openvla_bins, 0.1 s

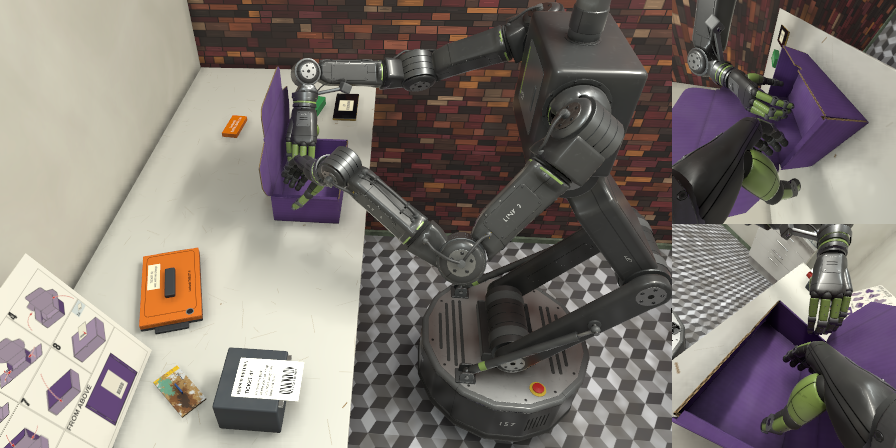R -67 -160 1426, 1 73 68, -7 68 -73, 89, tips 15 -5 124, 21 99 125, 4 99 125, -13 99 121, -27 98 106. L -91 -68 1282, -57 59 58, 3 72 -70, 51, tips 14 -14 124, 21 -80 125, 4 -80 125, -13 -80 122, -27 -82 109. Base. Camera 1711, -2 -73 -68

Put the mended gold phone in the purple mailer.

128 128 128 128 128 128 236 128 128 128 128 128 128 128 128 128 128 128 128 128 128 128 128 128 128 128 128 128 138 128 128 128 128 128 128 128 128 128 128 128 128 128 128 128 128 128 128
